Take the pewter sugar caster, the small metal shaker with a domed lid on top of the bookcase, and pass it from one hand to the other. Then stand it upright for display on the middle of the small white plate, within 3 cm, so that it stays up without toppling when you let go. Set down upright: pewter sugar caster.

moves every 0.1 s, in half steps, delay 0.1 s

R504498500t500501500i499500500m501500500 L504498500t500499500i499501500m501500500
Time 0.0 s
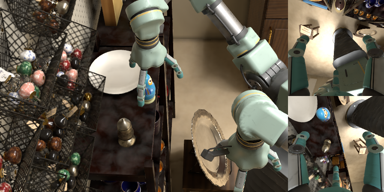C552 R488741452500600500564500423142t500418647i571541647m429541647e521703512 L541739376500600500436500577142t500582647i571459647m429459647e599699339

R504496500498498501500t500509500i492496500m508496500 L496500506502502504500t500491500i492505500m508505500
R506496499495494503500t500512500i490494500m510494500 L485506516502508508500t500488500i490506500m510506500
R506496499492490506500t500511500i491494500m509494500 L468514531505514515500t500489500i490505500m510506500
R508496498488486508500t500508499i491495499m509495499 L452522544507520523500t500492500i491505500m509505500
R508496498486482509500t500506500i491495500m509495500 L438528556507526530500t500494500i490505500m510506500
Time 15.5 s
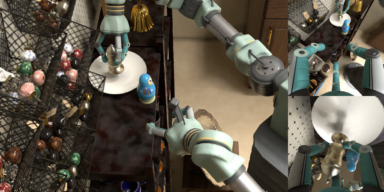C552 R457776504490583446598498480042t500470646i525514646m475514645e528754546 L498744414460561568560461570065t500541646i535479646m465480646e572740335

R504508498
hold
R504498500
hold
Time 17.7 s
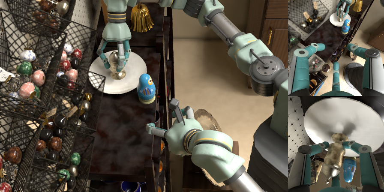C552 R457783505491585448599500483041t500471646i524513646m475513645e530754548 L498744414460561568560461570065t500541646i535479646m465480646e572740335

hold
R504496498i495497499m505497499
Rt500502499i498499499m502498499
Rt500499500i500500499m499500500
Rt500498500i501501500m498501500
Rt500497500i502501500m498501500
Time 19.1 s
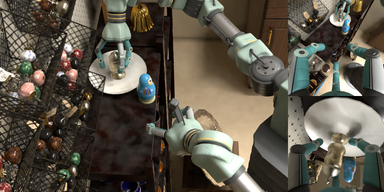C552 R457783505491585448599500483077t500453647i540523647m460523647e529754547 L498744413460561568560461570065t500541646i535479646m465480646e572740335

R504494500t500493500i506504500m494503500
R506490504i506503500m494503500
R510480506
R512472512
R517460518
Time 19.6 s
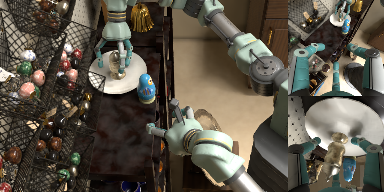C552 R458782505491585448599500483089t500447647i545526647m455526647e530754548 L498744413460561568560461570065t500541646i535479646m465480646e572740335

R520450524
R526434532
R529420539
R532412540
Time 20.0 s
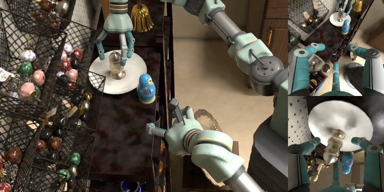C552 R460773510491585448599500483090t500446647i546526647m454526647e531750548 L498744414460561568560461570065t500541646i535479646m465480646e572740335

R531414538
R527426534e498458492
R524440527
R517460517
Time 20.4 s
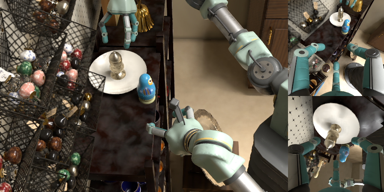C552 R465761516491585448599500483090t500446647i546526647m454526647e532743547 L498744413460561568560461570065t500541646i535479646m465480646e572740335

hold
R506490504
hold
R504496500
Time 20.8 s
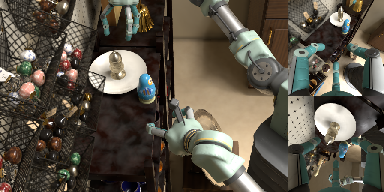C552 R466757518491585448599500483090t500446647i546526647m454526647e533741547 L498744413460561568560461570065t500541646i535479646m465480646e572740335

hold
hold
hold
hold
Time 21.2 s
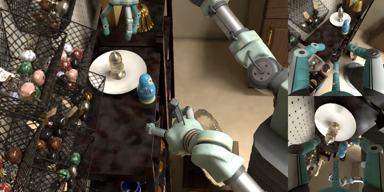C552 R466757518491585448599500483090t500446647i546526647m454526647e533741547 L498744414460561568560461570065t500541646i535479646m465480646e572740335

hold
hold
hold
hold
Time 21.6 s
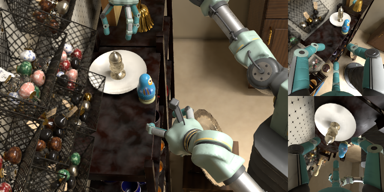C552 R466757518491585448599500483090t500446647i546526647m454526647e533741547 L498744414460561568560461570065t500541646i535479646m465480646e572740335

done
